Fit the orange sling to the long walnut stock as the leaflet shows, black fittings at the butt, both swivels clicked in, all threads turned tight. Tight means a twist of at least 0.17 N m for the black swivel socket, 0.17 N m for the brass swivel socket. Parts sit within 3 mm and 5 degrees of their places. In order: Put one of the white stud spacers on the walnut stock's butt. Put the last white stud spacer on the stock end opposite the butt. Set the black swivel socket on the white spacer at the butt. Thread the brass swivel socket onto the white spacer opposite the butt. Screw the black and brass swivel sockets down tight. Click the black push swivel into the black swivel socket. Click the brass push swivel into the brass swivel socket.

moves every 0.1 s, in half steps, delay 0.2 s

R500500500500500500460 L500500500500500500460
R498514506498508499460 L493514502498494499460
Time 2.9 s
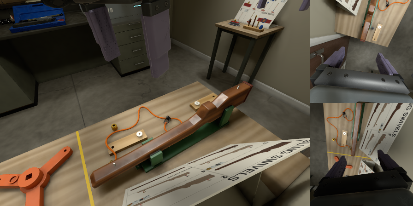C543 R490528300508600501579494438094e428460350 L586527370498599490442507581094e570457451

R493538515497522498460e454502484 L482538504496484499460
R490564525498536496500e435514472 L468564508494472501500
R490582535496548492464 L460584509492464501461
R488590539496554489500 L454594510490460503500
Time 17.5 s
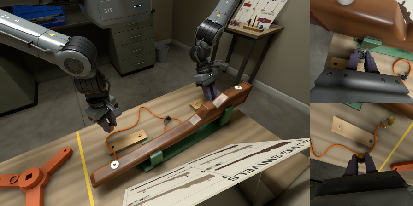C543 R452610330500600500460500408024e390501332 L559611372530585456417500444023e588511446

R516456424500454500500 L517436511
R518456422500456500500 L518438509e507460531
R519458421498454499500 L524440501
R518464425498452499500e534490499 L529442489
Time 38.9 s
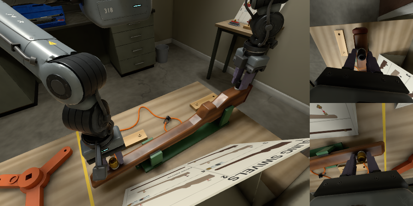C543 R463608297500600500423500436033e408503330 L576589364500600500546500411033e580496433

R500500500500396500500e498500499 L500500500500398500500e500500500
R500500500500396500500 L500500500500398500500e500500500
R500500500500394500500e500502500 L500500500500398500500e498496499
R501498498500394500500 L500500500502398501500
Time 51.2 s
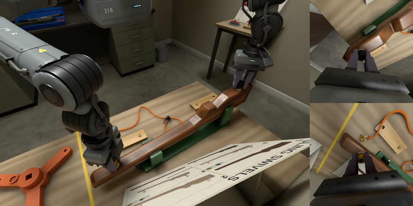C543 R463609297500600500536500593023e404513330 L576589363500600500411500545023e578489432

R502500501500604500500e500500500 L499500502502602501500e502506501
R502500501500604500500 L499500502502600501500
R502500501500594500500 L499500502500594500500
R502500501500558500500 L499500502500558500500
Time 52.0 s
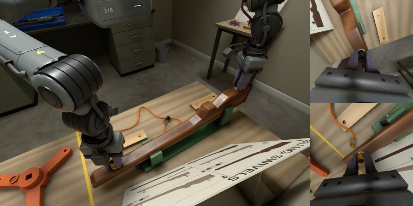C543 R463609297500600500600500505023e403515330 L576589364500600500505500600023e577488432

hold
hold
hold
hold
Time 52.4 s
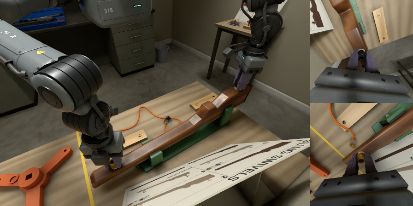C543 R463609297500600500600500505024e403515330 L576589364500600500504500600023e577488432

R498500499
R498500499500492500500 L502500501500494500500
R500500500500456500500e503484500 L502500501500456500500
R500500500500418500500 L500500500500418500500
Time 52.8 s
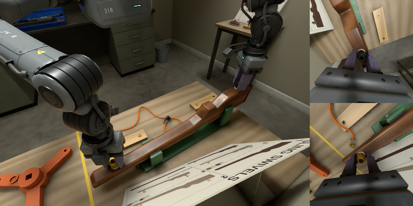C543 R463609297500600500600500508033e403515330 L576589364500600500502500600033e577488432

R500498500500402500500 L499500502502402501500
R500500500500398500500 L500500500500398500500
R500500500499398502500e510476497 L500500500500398500500
R500500500500398500500 L500500500500398500500
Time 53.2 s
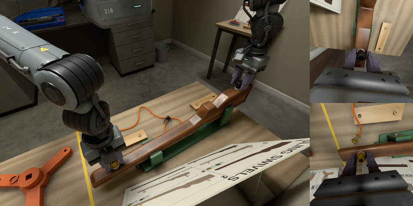C543 R463609297500600500571500570033e404511330 L576589364500600500437500578033e579493433

R500500500500398500500 L501500498500398500500
R498500499500400500500 L500502500500400500500e502508501
R500500500500400500500e512474501 L500500500500400500500e498498499
R500500500500398500500 L500498500500398500500e498496499
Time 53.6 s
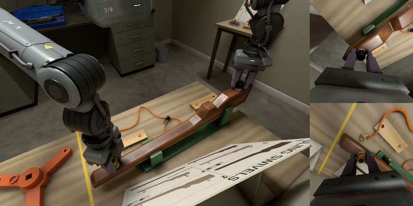C543 R463609297500600500501500600033e406507330 L576589364500600500401500511033e581496433

R500498500500398500500e504490501 L500500500500398500500e500500500
R500500500500398500500 L500500500500398500500e502506501
R500500500500398500500e500500500 L500500500502398501500e498498499
R501498498500398500500e496506499 L500500500502398501500
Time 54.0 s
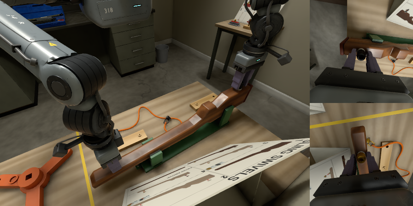C543 R463609297500600500430500571033e408503330 L576589364500600500422500437033e581497434

R498500499500400500500 L500500500501398498500e500500500
R500500500500400500500e500498500 L500502503501398498500
R502500501500398500500e497504500 L500498500500400500500e498492499
R499502502500398500500e496504499 L500500500500398500500
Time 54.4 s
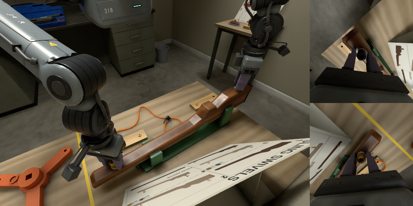C543 R463609297500600500401500511033e408503330 L576589364500600500480500402033e580497433

R501498498498398499500e497502500 L500498497500398500500e500498500
R498500499500398500500 L500502500500398500500e500502500
R500502500500398500500e503498500 L500500500500398500500e498498499
R503500500500398500500e500502500 L502500501500398500500e500498500
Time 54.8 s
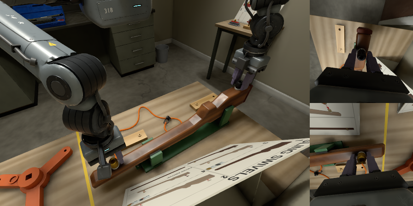C543 R463609297500600500429500430033e408503330 L576589364500600500563500422033e580496433

R497500500500400500500e496504499 L500500500500400500500
R500498500500398500500e498500499 L499500502502398501500e500502500
R500500500500398500500e500500500 L500500500500398500500e498498499
R502500501500398500500e500502500 L500500500500400500500e498498499
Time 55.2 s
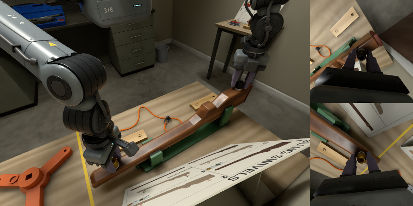C543 R463609297500600500489500401033e407503330 L576589364500600500598500480033e581497433

R500500500500398500500 L500500500500398500500
R500500500500406500500e506490502 L500500500500406500500e503512500
R500500500500442500500 L502500501500442500500
L500500500500480500500
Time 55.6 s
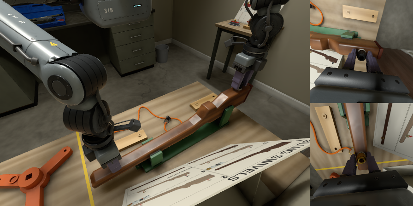C543 R463609297500600500568500427033e408502330 L576589364500600500579500561033e581498433

hold
hold
R500500500500500500494 L500500500500500500494
hold
hold
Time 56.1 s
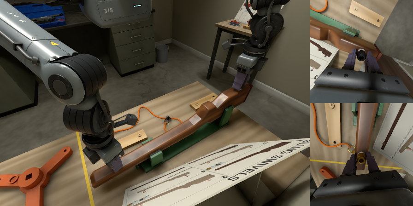C543 R463609297500600500575500433033e408502331 L576589364500600500573500568033e581498433

hold
R500500500500500500494
L500500500500502500494
R500500500500500500494
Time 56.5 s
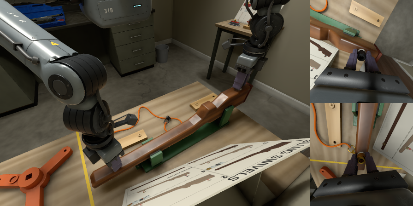C543 R463609297500600500575500433023e408502331 L576589364500600500573500568027e581498434

L500500500500500500494
hold
hold
R500500500500508500500 L500500500500506500500
R500500500500542500500 L500500500500540500500
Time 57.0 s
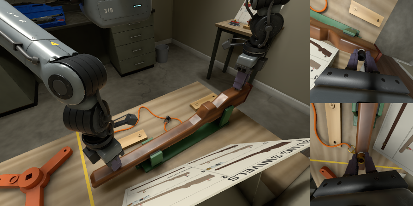C543 R463609297500600500575500433023e408502331 L576589364500600500574500568023e581498434

R500500500500578500500 L500500500500576500500
R500500500500594500500 L500500500500590500500e494482495
R500500500500596500500 L500500500500594500500
R500500500500596500500 L498500499500594500500
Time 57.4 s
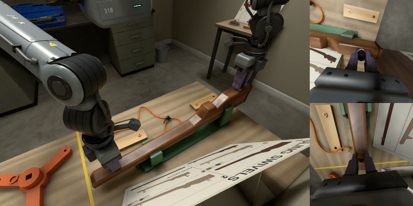C543 R463609297500600500550500413023e407504330 L576589364500600500591500542023e581497433

R500500500500598500500 L498500499500594500500e491476495
R500500500500598500500 L498500499500594500500
R500500500500596500500 L498500499500594500500
R500500500500596500500 L497500500500594500500e498496499
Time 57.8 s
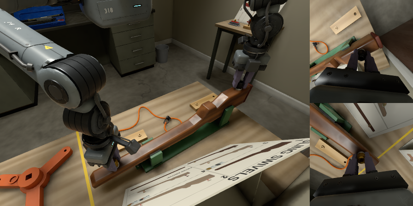C543 R463609297500600500469500405023e405510330 L576589364500600500593500463023e579491432

R500500500500596500500 L497500500500594500500
R500500503500598500500e500500500 L497500500500594500500e500500500
R500500503500596500500 L497500500500594500500
R502500501500596500500e500498500 L497500500500594500500e502502501
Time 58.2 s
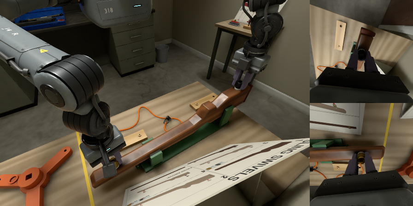C543 R463609297500600500417500444023e404514330 L576589364500600500553500415023e578490432

R502500501500598500500 L497500500500594500500
R502500501500596500500e500496500 L497500500500594500500e502502501
R502500501500596500500e504496498 L497500500500594500500
R502500501500598500500e500500500 L497500500502594501500e502502501
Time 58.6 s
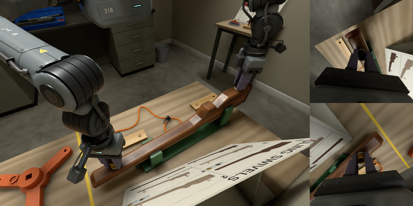C543 R463609297500600500403500524023e404513330 L576589364500600500475500403023e578490432

R502500501500594500500e499500502 L497500500502592501500
R502500501500580500500 L497500500500578500500e502502501
R502500501500566500500 L499500502500564500500
R502500501500560500500e503492500 L499500502502558501500e500500500
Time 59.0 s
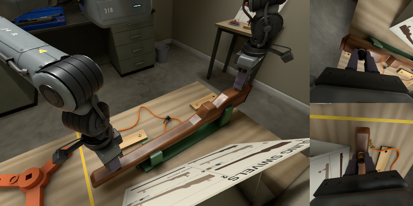C543 R463609297500600500437500578023e404513330 L576589363500600500423500437023e578490432

R502500501500556500500 L499500502502556501500
R500500500500544500504 L499500502500542500500
R500500500500530500500 L499500502499528502504e503504502
R500500500500488500504 L500500500500490500500e500504497
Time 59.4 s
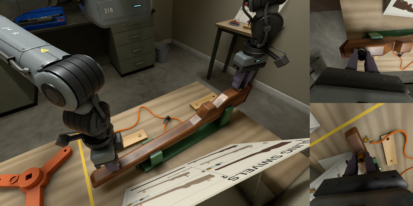C543 R463609297500600500482500598025e404513330 L576589364500600500402500481024e578489432

hold
hold
hold
hold
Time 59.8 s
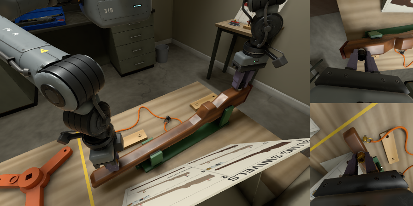C543 R464609297500600500480500598025e404513330 L576589364500600500402500479024e578490432

R500500500500500500510 L500500500500500500510
R500500500500500500509
hold
hold
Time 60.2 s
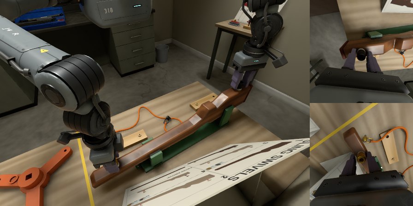C543 R464609297500600500480500598035e404513330 L576589364500600500402500479034e578490432

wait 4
R500484500 L500484500
R500468500500498500500e497474498 L500466500
R501462498497488500500e492460497 L496454499501494498500
R500466500494474498500e484464500 L486456502502486497500
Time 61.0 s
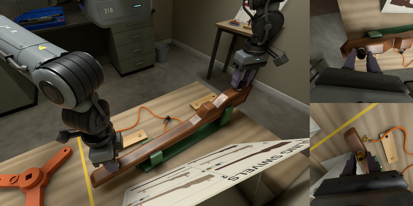C543 R464605297500600500479500598034e404510330 L576586364500600500402500479034e578488432

R495474506492460497500 L455484508504480495500
R489482514488448499500 L425512512503474492500
R483494525486442499500 L409528515505472491500
R480504532486440499500 L405528515503470492500
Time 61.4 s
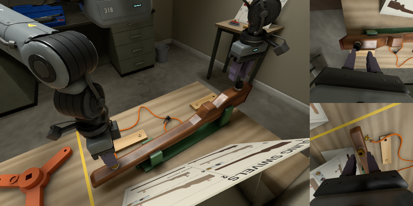C543 R463600298502600495457505590034e400505330 L569581365503600502406503467034e577485432

R479510534484440500500 L402532512502470491500
R480512532483442502500 L405536507502470491500e461512452
R481516531484442505500 L408542504502470491500e444506441
R482522529484442505500 L410546498502470491500e437514438
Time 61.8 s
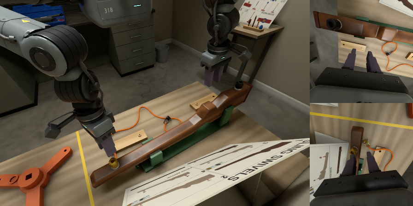C543 R459601305507599485421515560034e390503331 L548588367509599505416511447034e572489425

R483526528484442505500 L412550492502468491500
R482528526482444506500 L416554488500468490500
R484530523480444510500 L419558480499470489500e413532439
R484532523479444511500 L424562477499472489500e406532445
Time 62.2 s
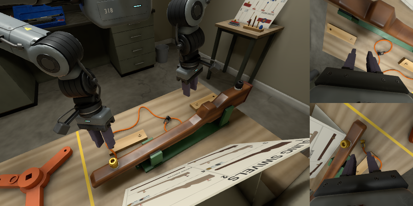C543 R454606311512596476403516517034e382504333 L528598366514598510432517428034e559493411

R484532523480446512500 L426562475499472489500
R486530522481448511500e468530508 L430562476499472492500
R489524517484458510500e469540511 L445550480498478493500
R492518514488472509500e481526505 L460534486498486493500
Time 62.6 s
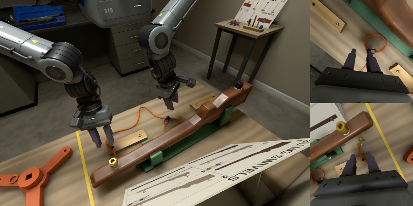C543 R451613317516593466405505469034e376509335 L509614360520597514454522414034e535506397

R498508506493486502500e489506501 L481516492498494496500
Re496498502
R501500498500498500500
L502500501500500500500
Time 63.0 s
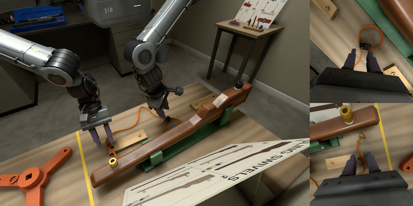C543 R449616318518591463410500456034e373512336 L504619358522596514461522411034e527511395

hold
L500500500
hold
R502506501500500500495
R504516501500496500500
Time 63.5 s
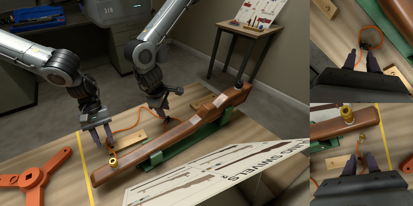C543 R449616318518591463410500456034e373512336 L504618358522596514461522411034e528511395

R504524501500494500500
R504524501500494500500
R504522498
R502522497
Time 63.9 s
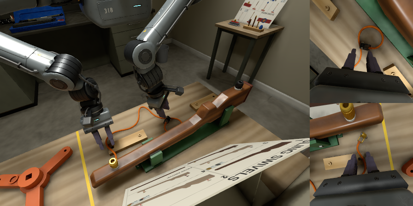C543 R450620318519591464412500452029e374514335 L504618358522596514461522411034e528511395

R501520496
R501518496
R502514497
R501508498
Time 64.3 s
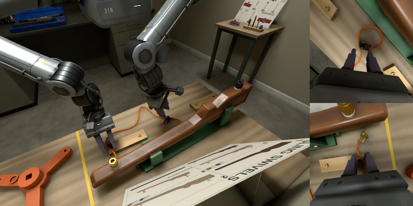C543 R451625317519591464412500452029e376516335 L504618358522596514461522411034e528511395

hold
hold
hold
R500498500501500498472
hold
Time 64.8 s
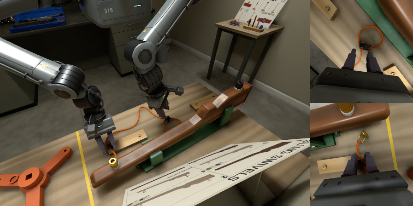C543 R451626317519591464412500452029e376517335 L504618358522596514461522411034e528511395

R500500500500500500500
hold
hold
hold
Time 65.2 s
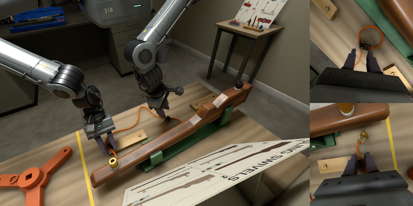C543 R451626317520591464412500452020e376517335 L504618358522596514461522411034e528511395

hold
hold
hold
hold
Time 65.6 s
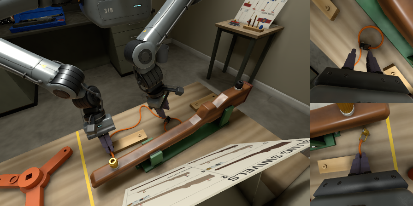C543 R451626317520591464412500452005e376517335 L504618358522596514461522411034e528511395

R488494496e481504508
R473490492e462506516
R462494490e457504520
R457500490
R457502490
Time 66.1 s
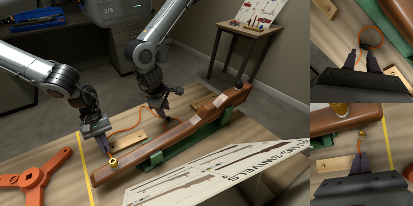C543 R446625316520591464412500452005e369518338 L504619358522596514461522411034e528511395

R459504494
R462508503
R465512513
R471514521
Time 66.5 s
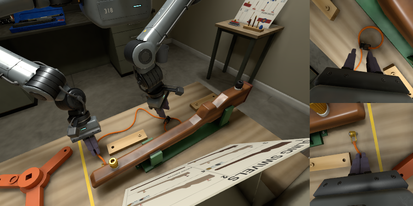C543 R437626315520591464412500452005e361517342 L504618358522596514461522411034e528511395

R477514526e474516520
R482514526
R483512525
R486508522
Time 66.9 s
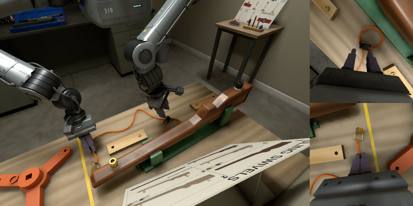C543 R431629320520591464412500452005e355520346 L504618358522596514461522411034e528511395

R487506520
R493504512
R498500503
hold
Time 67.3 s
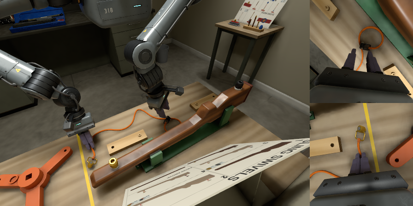C543 R429630324520591464412500452005e352520348 L504618358522596514461522411034e528511395

hold
R500500500500500500518
hold
hold
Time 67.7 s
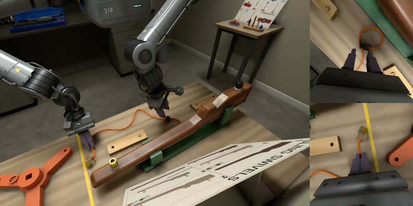C543 R429630324520591464412500452005e352520348 L504618358522596514461522411034e528511395

hold
hold
hold
hold
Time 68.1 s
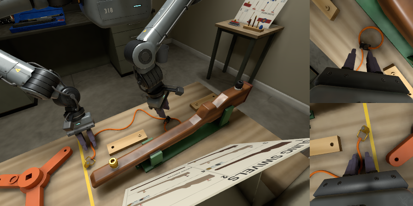C543 R429630324520591464412500452023e352520348 L504618358522596514461522411034e528511395

hold
hold
hold
hold
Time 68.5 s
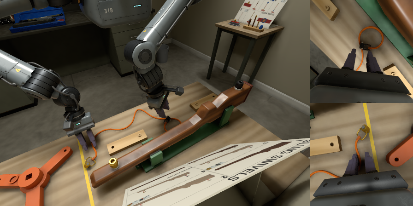C543 R429630324520591464412500452023e352520348 L504618358522596514461522411034e528511395

hold
hold
hold
hold
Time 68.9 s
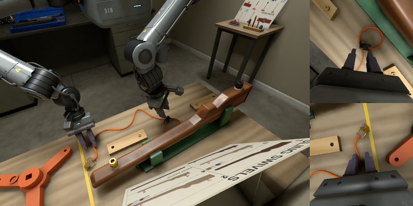C543 R429630324520591464412500452023e352520348 L504618358522596514461522411034e528511395

hold
hold
hold
hold
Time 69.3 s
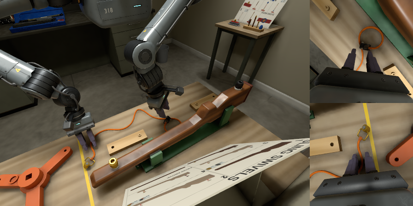C543 R429630324520591464412500452023e352520348 L504618358522596514461522411034e528511395

hold
hold
hold
hold
